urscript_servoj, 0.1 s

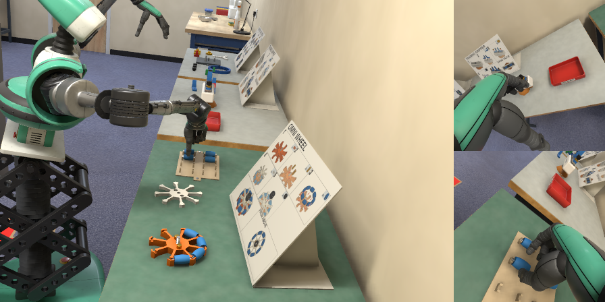R joints 123 62 -118 111 118 -47 -36, 480 -150 43, -1 0 -100, 31 95 0, 15, tips 15 25 124, 15 69 125, 6 43 74, -10 40 66, -22 39 60. L joints 121 75 -58 111 92 -107 35, 420 329 348, 0 0 -100, -100 0 0, 96, tips 15 12 123, 21 -106 124, 4 -106 125, -13 -107 122, -28 -104 102. Torso joints 190. Base. Camera 43 -1565 663, 35 86 -38, 94 -33 13
servoj([2.1438, 1.0840, -2.0565, 1.9414, 2.0620, -0.8161, -0.6320]) # right
rq_move(214) # right
set_thumb([0.015, 0.025, 0.124]) # right
set_index([0.015, 0.069, 0.125]) # right
set_middle([0.006, 0.043, 0.074]) # right
set_ring([-0.010, 0.040, 0.066]) # right
set_little([-0.022, 0.039, 0.060]) # right
servoj([2.1186, 1.3136, -1.0071, 1.9323, 1.6017, -1.8598, 0.6028]) # left
rq_move(0) # left
set_thumb([0.015, 0.012, 0.123]) # left
set_index([0.021, -0.106, 0.124]) # left
set_middle([0.004, -0.106, 0.125]) # left
set_ring([-0.013, -0.107, 0.122]) # left
set_little([-0.028, -0.104, 0.102]) # left
set_torso([0.190])
set_base([0.000, 0.000, 0.0000])

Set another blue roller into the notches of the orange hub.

servoj([2.1351, 1.0870, -2.0591, 1.9431, 2.0549, -0.8027, -0.6349]) # right
set_index([0.015, 0.068, 0.125]) # right
servoj([2.1169, 1.3152, -1.0079, 1.9322, 1.6017, -1.8580, 0.6015]) # left
